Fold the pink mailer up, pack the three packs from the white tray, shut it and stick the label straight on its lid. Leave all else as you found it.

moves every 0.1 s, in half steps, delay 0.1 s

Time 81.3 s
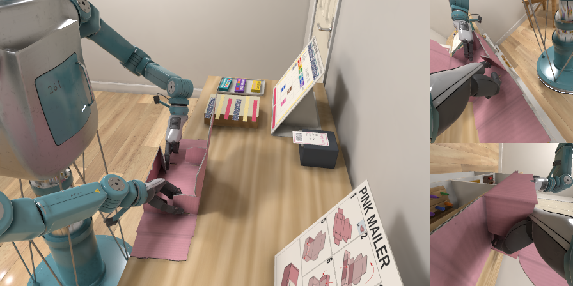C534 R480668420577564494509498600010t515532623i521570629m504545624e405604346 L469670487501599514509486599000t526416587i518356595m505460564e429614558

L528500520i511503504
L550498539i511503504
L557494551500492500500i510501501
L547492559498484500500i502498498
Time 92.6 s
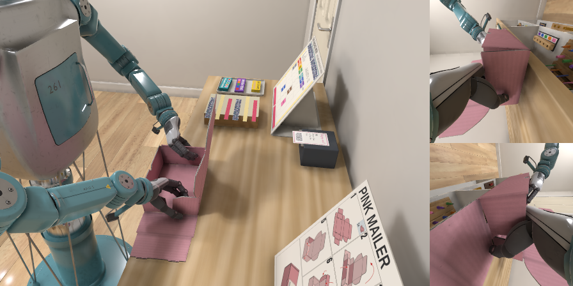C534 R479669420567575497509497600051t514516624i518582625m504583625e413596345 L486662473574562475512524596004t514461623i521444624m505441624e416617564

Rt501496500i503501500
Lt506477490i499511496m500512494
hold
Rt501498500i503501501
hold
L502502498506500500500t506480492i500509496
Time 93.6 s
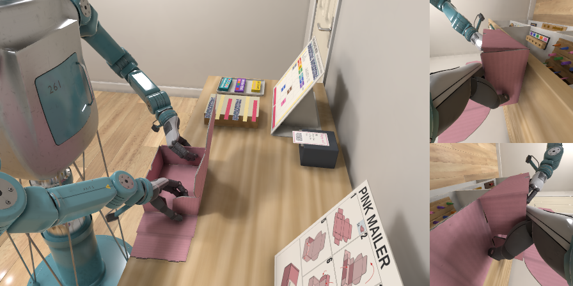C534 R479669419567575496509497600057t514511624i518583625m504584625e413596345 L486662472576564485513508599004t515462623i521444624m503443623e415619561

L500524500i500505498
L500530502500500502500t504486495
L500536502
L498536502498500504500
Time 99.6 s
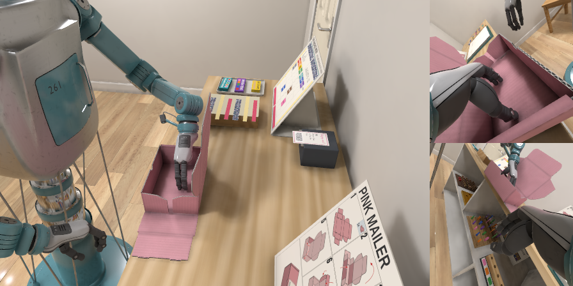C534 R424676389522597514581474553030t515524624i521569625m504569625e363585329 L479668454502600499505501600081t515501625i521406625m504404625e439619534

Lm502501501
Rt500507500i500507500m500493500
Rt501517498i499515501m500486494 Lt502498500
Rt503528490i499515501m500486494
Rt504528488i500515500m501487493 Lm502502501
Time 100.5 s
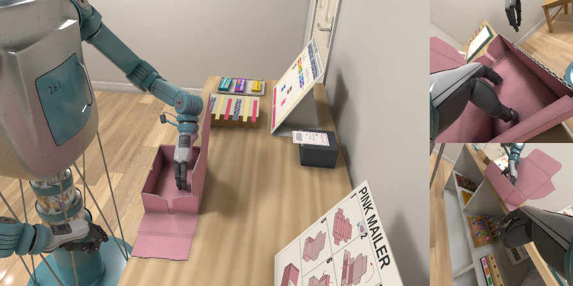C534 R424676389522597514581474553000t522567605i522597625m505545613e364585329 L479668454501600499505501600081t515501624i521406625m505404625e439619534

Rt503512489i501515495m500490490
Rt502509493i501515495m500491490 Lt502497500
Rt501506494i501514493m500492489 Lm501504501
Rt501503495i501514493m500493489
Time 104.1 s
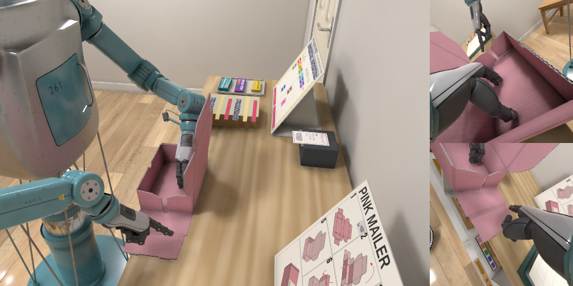C534 R449664383486599497596514526000t526583587i527643598m505540564e384584329 L481668454500600499508501600080t515501624i521406625m505406625e441618533

R430534519512480472500 L500518504m499499500
R436536519512480472500 Lm499498500
R444536519512480472500i500499500
R448534519510480474500i500499501
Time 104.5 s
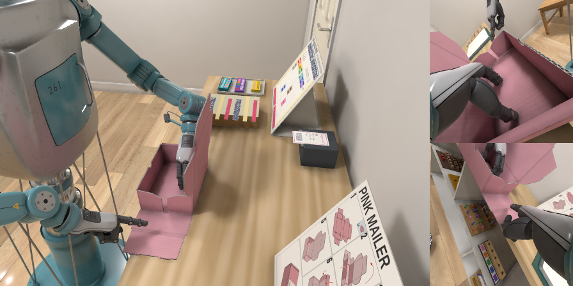C534 R435670387506600505592492539000t526583587i527646594m505540564e372583328 L481669454500600499508501600080t515501624i521406625m505407625e441618533

R454530517510482476500i500498503e450520511 Lt500499501m498497501
R458526515508484478500e442524517
R470518510504488486500e456520515
R486508504i500499500 Lt500499500m498497501
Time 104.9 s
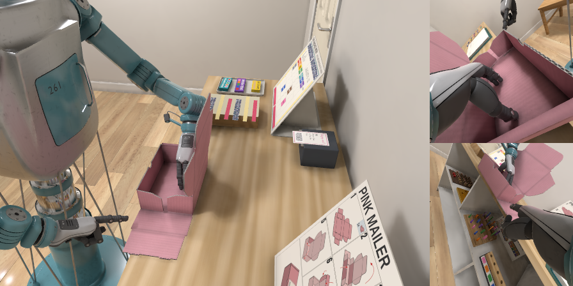C534 R425676391521597513583475549000t526583587i527644596m505540564e362587331 L481668454501600499508501600080t515501625i521406625m504407625e441618533

Ri500501499
Ri500500499 Lm499496501
Ri500500501
R504512504502504498500 L500518504502498506500
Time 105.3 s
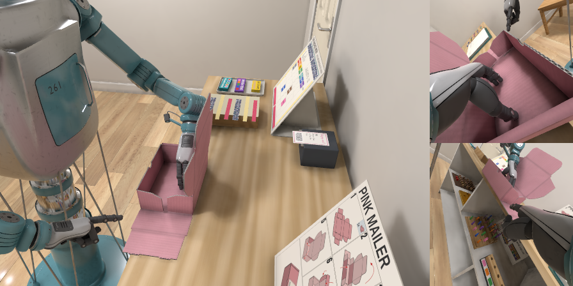C534 R425676392522597513582474550000t526583587i527644596m505540564e361588331 L481668454501600499509501600080t515501624i521406625m504406625e441618533

R506542510506510488500 L502516504504494514500t500499500
R508564516510516482500e457580553 L502516504504490522500
R516564516510516482500 L502516504504488528500
R532546516508512486500 L502516504504486530500
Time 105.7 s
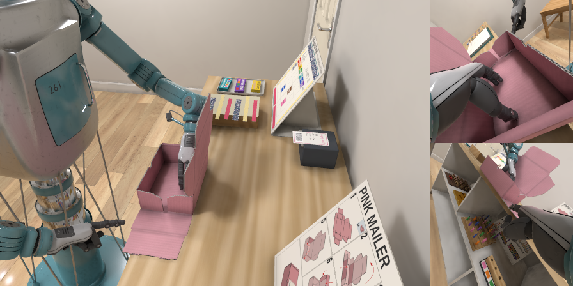C534 R426685394532593516583464542000t526583587i527644597m505540564e355601340 L481668454490600499504502600080t514501624i521406625m504406625e443617530

R544518509 L502516504504486530500m498497502
R546488499498500502500e516506500 L500516504506488526500
R532462490494492508500i500500499e520474474 L500516504506492516500t503499500m497497502
R516446490494486514500i499504495e539446452 Lt501500500
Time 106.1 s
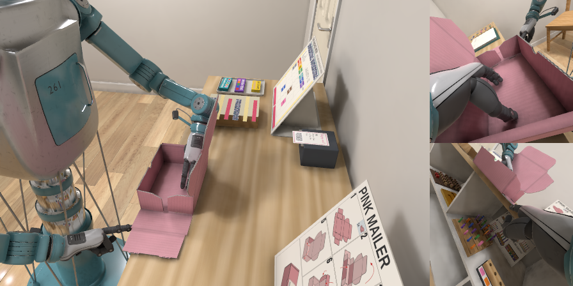C534 R434687395535592516584461539000t526583587i527643598m505540564e358603340 L481668454473596496496503600080t515500624i521406625m505405625e444616527

R512444490492482516500i499504494e561432445
R516450488490478518500i498504494e569430451
R520458486490478516500i497504494
R522466490492478514500
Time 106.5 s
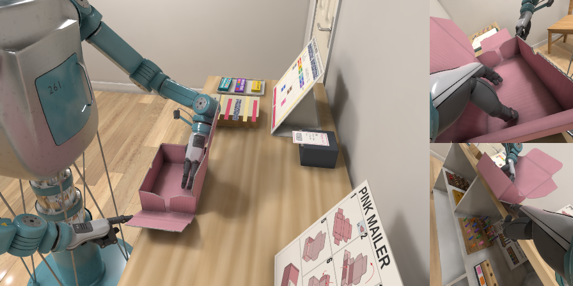C534 R437677393522597514581474553000t526583587i527643596m505540564e371590330 L481668454472596495495503600081t516500624i521406625m504404625e444616527

R520474492494480512500i498503496 Lm498499501
R520476492494482510500i501501500 Lm498500501
R520478494494482508500i504499503e544464491
R522478498494480508500i506496505e548464495
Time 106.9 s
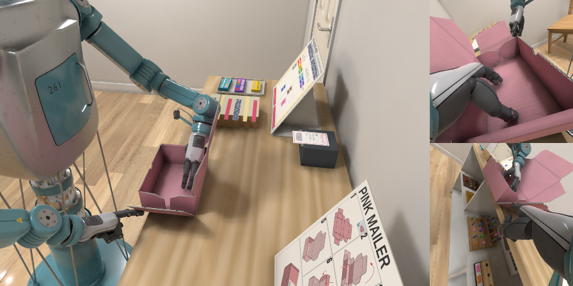C534 R440671391513599510574484565000t526583587i524645595m505540564e382581327 L481668454472596495495503600081t516500624i521406625m503404625e444617527

R524480500494480508500i507496505 Lm499501502
R524482498494480508500i507498502
R522486500494480506500i505502497
R520488502494482504500i501504495
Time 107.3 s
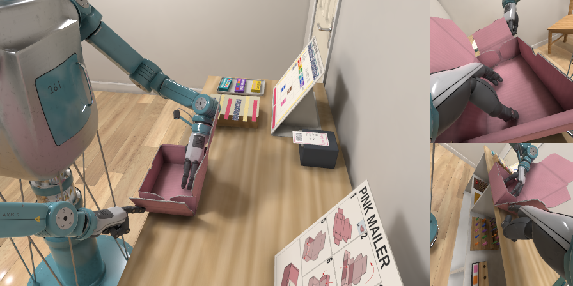C534 R445667390507600507565490575000t526583587i530639602m505540564e395572328 L481668454472596495495503600080t516500624i521406625m504404625e444617527

R520488504494484504500i496505495 Lm499501501
R520488504494486506500i491505494e558460517
R522490502496486506500i489504494e552466519 Lm500502501
R522492502496488504500i490504494e536478516
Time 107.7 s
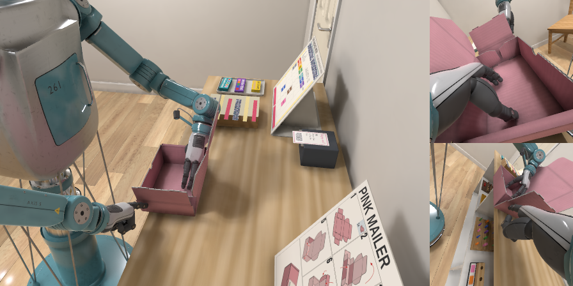C534 R448665391503600504556495582000t526583587i525642599m505540564e406564331 L481668454472596495495503600080t516500624i521406625m504404625e444617527

R522492504496486502500i495505493e524490510 Le500498496
R518492508498486500500i504506492e512502506
R514494510500488500500i512506493 Lm499503501
R516494510500488502500i512504496
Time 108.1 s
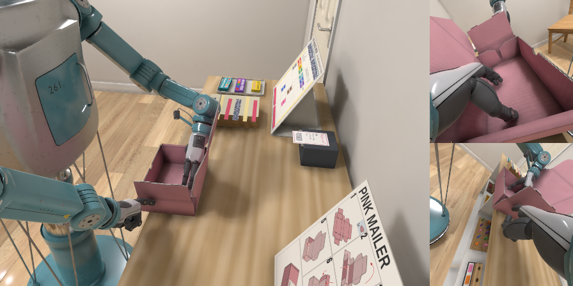C534 R452663391502600502549498587000t526583587i520645594m505540564e409564332 L481668454472596495495503600080t516500624i521406625m504405625e444617527

R516494508498488502500i511499502
R518492508500488502500i510494507
R530480506504482500500i507492509e490528498
R542466503508476498500i503495506
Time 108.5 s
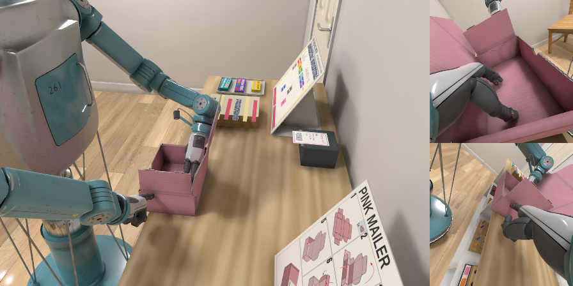C534 R456661393500600502541498591000t526583587i532643597m505540564e408568332 L481668454472596495495503600080t516500624i521406625m504405625e444617527

R550456501512474496500i495502497 Lm499503502
R546456501512476494500i489505494
R528474500508486496500i489505494
R512492500i489505494
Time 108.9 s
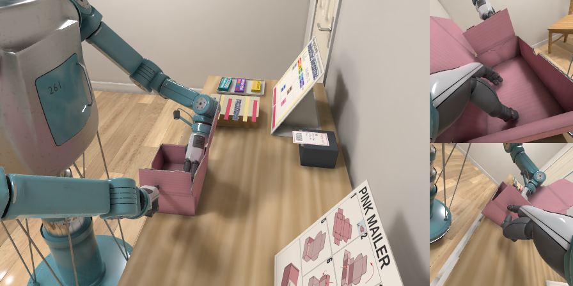C534 R465652394503599510524490597000t526583587i527641601m505540564e409571333 L481668454472596495495503600080t516500624i521406625m504405625e444617527

Ri491505494 Lm499503501
R502500500500500500500i496504494
Ri505504495
Ri512504495 Lm499504501
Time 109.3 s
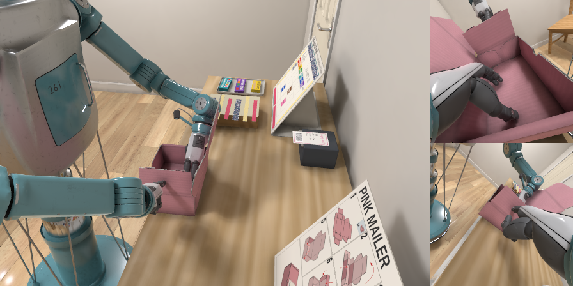C534 R465652394503599511523489597000t526583587i518644597m505540564e409571333 L481668454472596495495503600080t516500624i521406625m504405625e444617527

R500502500i512504495
Ri512503495e496510500
Ri511503495e486524498
Ri506503494e482532498
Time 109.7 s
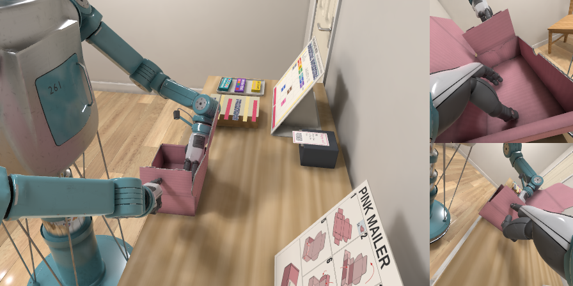C534 R465652394503599511523489597000t526583587i532647592m505540564e408574333 L481668454472596495495503600080t516500624i521406625m504405625e444616527

Ri498503495e482534500
Ri489503496e482534502
R502500500i489503496e482536504
Ri489503496e484536504
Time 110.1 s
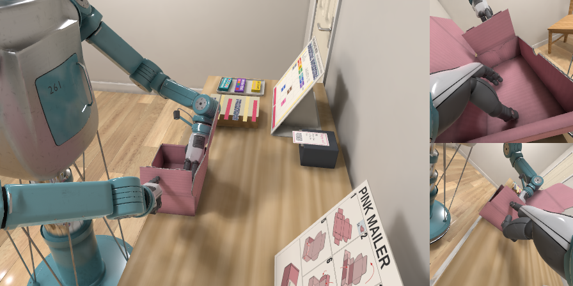C534 R465652394503599510523489597000t526583587i529649590m505540564e404581333 L481668454472596495495503600080t516500624i521406625m504405625e444616527

Ri490502496e484536506 Lm500504502
Ri494501498e484538508
Ri500497505e484538510
Ri509493511e486540512
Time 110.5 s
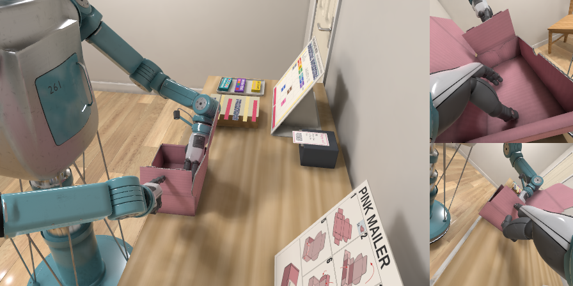C534 R465652394503599511523489597000t526583587i519651586m505540564e400589334 L481668454472596495495503600080t516500624i521406625m504406626e444616527

Ri510491513e486540514
Ri510492510e488536514 Lm499504501
Ri511496504
Ri508503496
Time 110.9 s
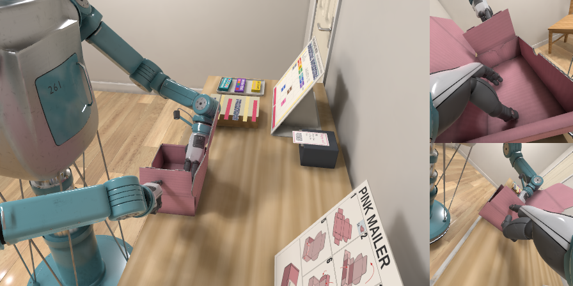C534 R465652394502599511523489597000t526583587i530641600m505540564e398595337 L481668454472596495495503600080t516500624i521406625m504406626e444616527

Ri501504495
Ri492505494
Ri489505494
R502500502502500500500t496485517i490483515m500498516
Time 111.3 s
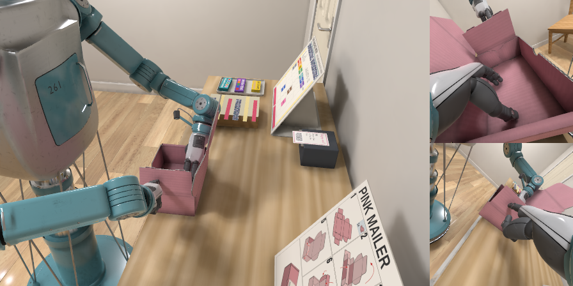C534 R465652394503599510523489597000t526583587i531644596m505540564e398595337 L481668454472596495495503600080t516500624i521406625m504406625e444616527

R506496504506498496500t489442537i492425530m499519552
R510490508510496494500t489441534i494402520m499531556
R512486508514496492500t491451520i497424504
R512486508516496492500t497475505i500476497m499524515
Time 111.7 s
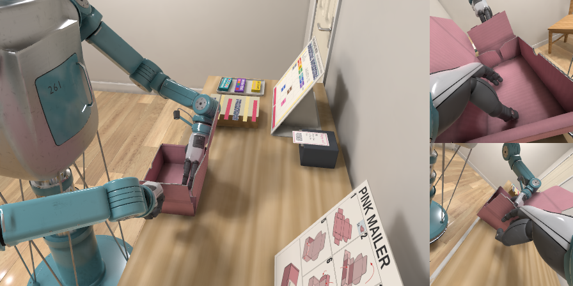C534 R467651395505599516521483596013t517535622i520567624m504558617e398596337 L481668454472596495495503600080t516500624i521406625m504406625e444616527

R512488508514496492500i501514504m500514506
R512488510514496490500i501522506m500511503 Lm499504500
R510490512516496490500i501517504m500508502
R510492514518498492500
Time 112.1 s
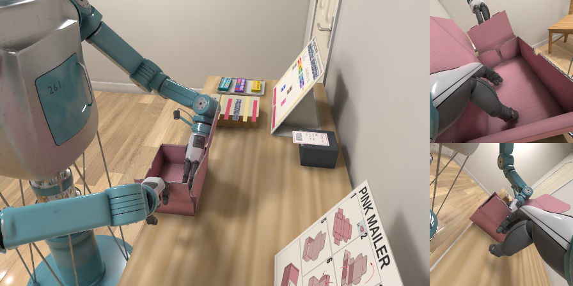C534 R469648397511596527517472594040t516519625i521570625m504577626e397598338 L481668454472596495495503600080t516500624i521406625m504405625e444616527

R510496516518500492500m500502501 Lm499504501
R510500516518502490500i500501500m500499500
R510502520520504490500 Lm499504502
R512502526520504490500m500498499
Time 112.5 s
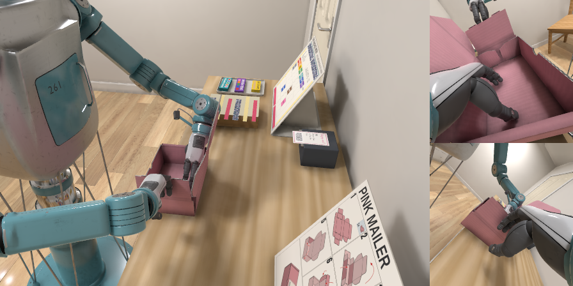C534 R471647401517590540514458590044t516519625i521575626m504579626e396603341 L481668454472596495495503600080t516500624i521406625m504405624e444616527

R514504532518504488500m500498499
R516506536514506486500m500498499
R516510538506506488500
R515512540500504492500m500499500
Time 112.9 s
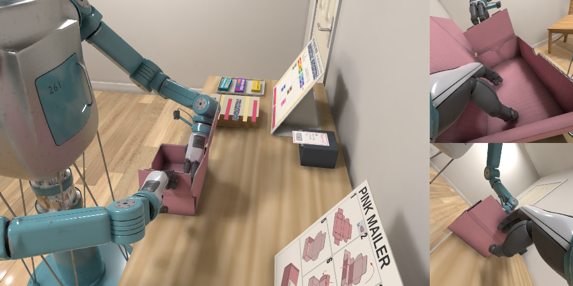C534 R474647408526583549513446583042t516518625i521575626m504576625e395608345 L481668454472596495495503600080t516500624i521406625m504405625e444616527

R515516542496504494500
R513522540494506494500
R513526540490506494500e512508512
R512526538484504494500i500505501e518500508
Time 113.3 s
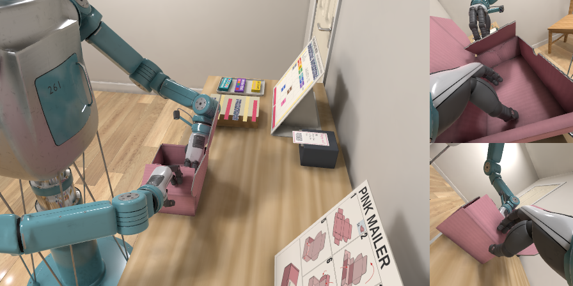C534 R477650416532583546514448584040t516518625i521572625m504575625e397611348 L481668454472596495495503600080t516500624i521406625m504406625e444616527

R510524530476502498500e524488498
R506520520468502500500i500503500
R504518514462504500500 Lm500504502
R504518512462502500500t500501500
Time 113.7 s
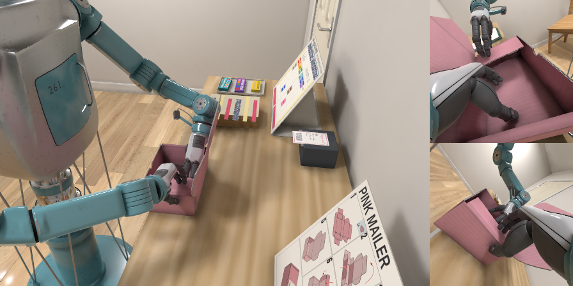C534 R479655421535589529514465592044t515517625i521577626m504575625e403607347 L481668454472596495495503600080t516500624i521406625m504405625e444617527

R502520510462502502500
R502522508464502502500i500499500
R502516504476502500500t500505499i500498500m500499500
Rt501509499i500495500m500498500
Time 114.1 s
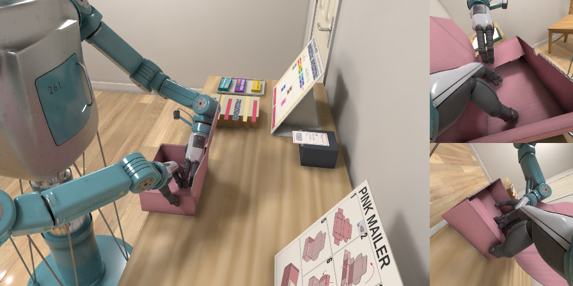C534 R479659422535593505516489598046t515516625i521578625m504575625e409606349 L481668454472596495495503600080t516500624i521406625m504406626e444617527

R502504500
hold
Rt501508499i500495499m500499499 Lm499504501
hold
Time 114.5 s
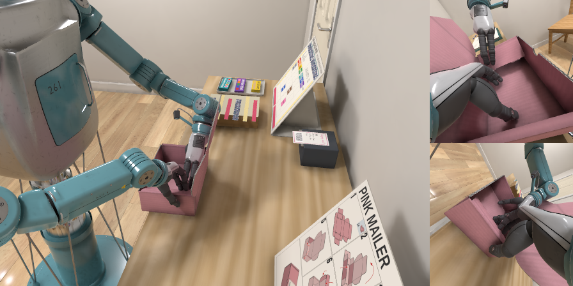C534 R479659422535593503516491598042t515518624i521577626m504574625e409606349 L481668454472596495495503600080t516500624i521406625m504406626e444617527

R500508500494498492500t501511498i500494499m500498499
R496514498486496482500t501512498i500493499m500498500
R494518498482498474500t501513498m500498500
R494520498482500470500t501513498i500492499m500498500
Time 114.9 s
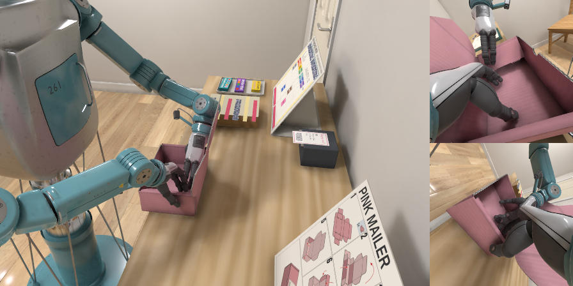C534 R479660421544590497514496599037t515521624i521574625m504572624e406607349 L481668454472596495495503600080t516500624i521406625m504406625e444617527

R494518498482500466500t502513498i500492499m500497500
R494518498484498464500t503514498i500492499m500497500
R496518498488498464500t503515497i500493498m500496499
R496516498492498466500t503516496i500493498m500496499
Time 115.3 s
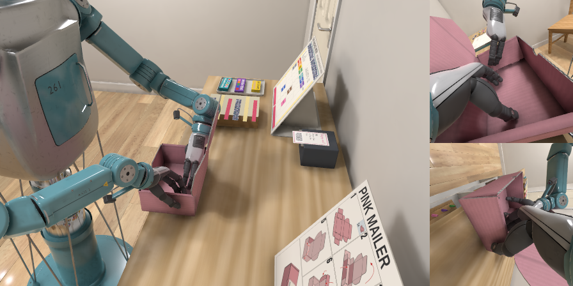C534 R478662420565575488514504599028t514525624i521568624m504568624e397613350 L481668454472596495495503600080t516500624i521406625m504406625e444617527

R496512496500500474500t503516496i500493499m500496499
R498508496510500486500t504516496i500493499m500497500
R498506494518500494500t504517496i499493499m500497500
R498504492520500496500t505518495i499492498m500496499
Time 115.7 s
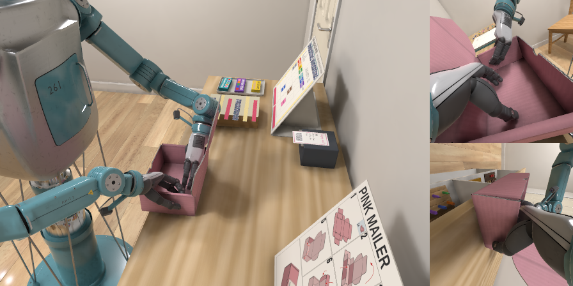C534 R478663419576564490514499599020t514529623i521564624m504564623e390615350 L481668454472596495495503600080t516500624i521406625m504406625e444617527

R500504492520500496500t505518495i499491498m500496499 Lm499503501
R500502492518500498500t505518495i500488497m500495499
R500502492518500498500t506519494i500487496
R500500492516500498500t506520493i500486495m500493498
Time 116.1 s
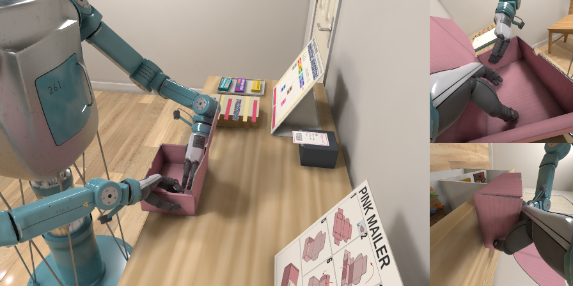C534 R478663418577563499514485598015t513533623i521564624m504563624e388614348 L481668454472596495495503600080t516500624i521406625m504406625e444617527

R500498494512500498500t506521493i499484495m500492497
R500496496510502500500t506521492m500491496
R500496496508502500500t506522492i499483494m500490496
R502496496t507524491i499482494m501488496
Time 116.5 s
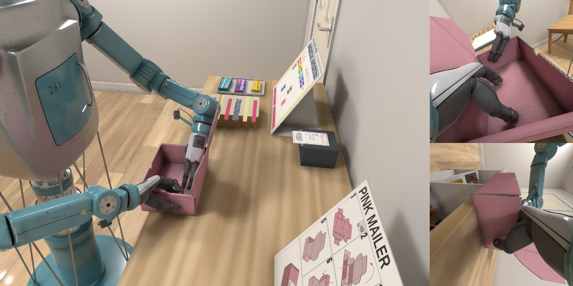C534 R478662418578563504514476596014t514534623i521564625m504563624e387613347 L481668454472596495495503600080t516500624i521406625m504406625e444617527

hold
hold
hold
R502502498484500502500
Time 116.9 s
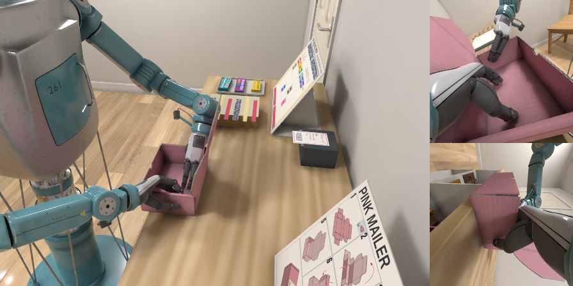C534 R478662418578563505514475596013t514534623i521563625m505563625e387613347 L481668454472596495495503600080t516500624i521406625m504405625e444617527

R502506500472500504500
R502506500478500504500
R502504496492502502500
R500502494512502498500 Lm500504501
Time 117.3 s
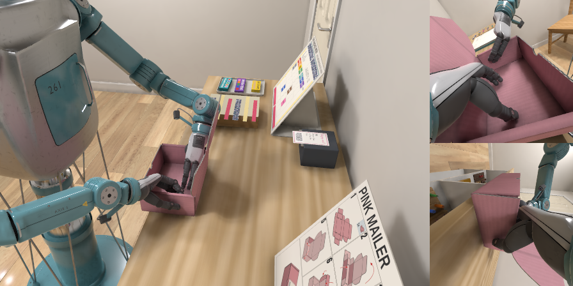C534 R478662418577564497513488598013t516534624i520563625m505561625e389614348 L481668454472596495495503600080t516500624i521406625m504405625e444617527

R500500492526500496500
R502498494522500498500
R502498494
Rm500489494
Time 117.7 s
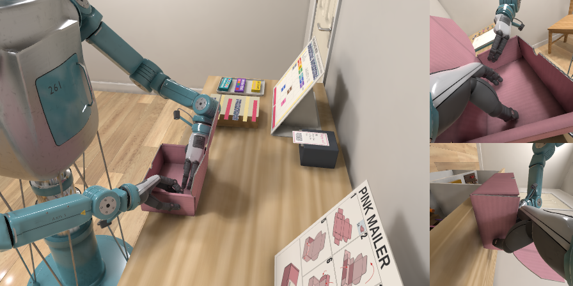C534 R478662418578563505513476596013t515534624i521562625m505562625e388613347 L481668454472596495495503600080t516500624i521406625m505405625e444617527

hold
R502498498
Lm499504501
R502500500496502500500
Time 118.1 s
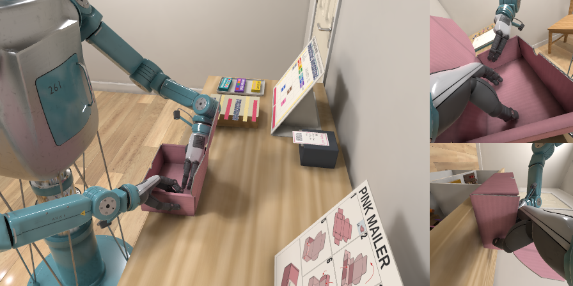C534 R478662418578563505513476596011t515535624i521561625m505561624e388613347 L481668454472596495495503600080t516500624i521406625m505405625e444617527

R502504502482500502500
R502506502474500504500
R500506500482500504500 Lm499504502
R500504498498502502500
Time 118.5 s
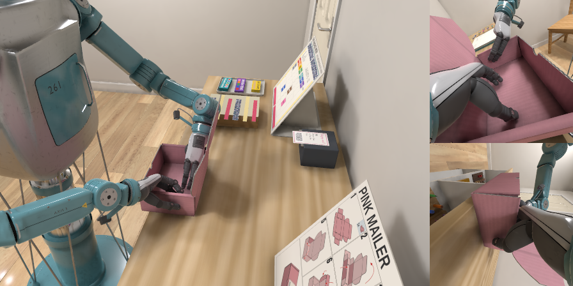C534 R478662418577564497513489598010t516535624i520560624m505560623e389614348 L481668454472596495495503600080t516500624i521406625m504406625e444616527

R500500496518500498500
R500498496526500496500
R500496496518500498500
Ri500488495m500490495
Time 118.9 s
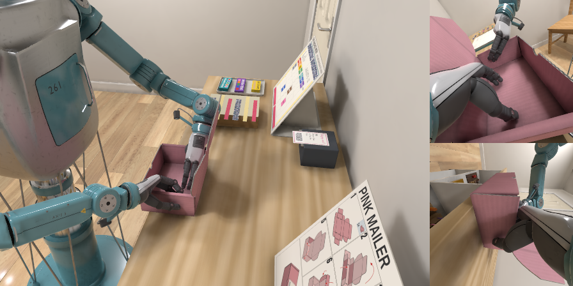C534 R478662418578563504513477596009t516535623i521559624m505560624e388613347 L481668454472596495495503600080t516500624i521406625m504406625e444617527

hold
R500496500502500498500t504524490i499487495m500487495 Lm498503501
hold
hold
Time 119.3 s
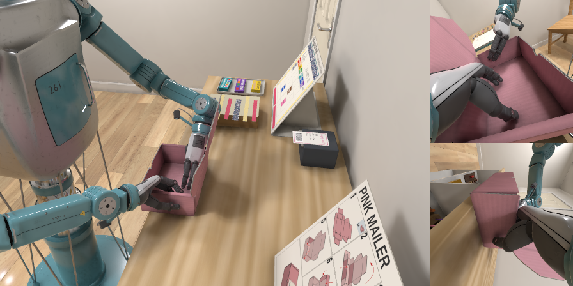C534 R478662417578562505513476596005t517537623i520556623m505558624e388613347 L481668454472596495495503600080t516500624i521406625m504406625e444617527

Rt503523490i500490496m500488494
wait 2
R502494502
hold
Lm498502501
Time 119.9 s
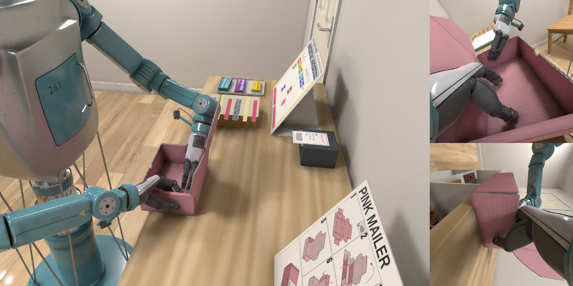C534 R478662418578562505513476596005t517537623i521555623m505558624e388613347 L481668454472596495495503600079t516500624i521406625m504406625e444617527

hold
hold
hold
R500500504488502502500t502523491i500492498 Lm499501501
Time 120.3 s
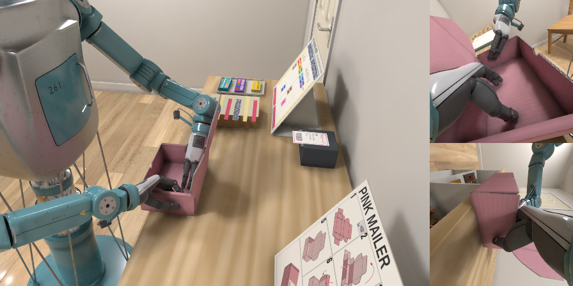C534 R478662418578562505513476596005t517537623i521555623m505558624e388613347 L481668454472596495495503600079t516500624i521406625m504406625e444617527

R500506506474502504500t501520492i500494498
R500510504468500506500t501518493i500496498m500490494
R502516502470500506500t500517493i500497498m500491495
R500522502t500516494i500497499 Lm499501502
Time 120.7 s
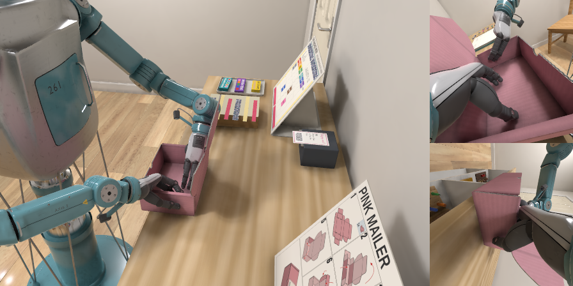C534 R478662418577564492514496599004t517536623i521556623m505556622e390614349 L481668454472596496495503600080t516500624i521406625m504406625e444616527

R498528500t500515495m500493497
R498534498502500502500i499498500
R500536498t503514495
R500536498504500504500t505515495
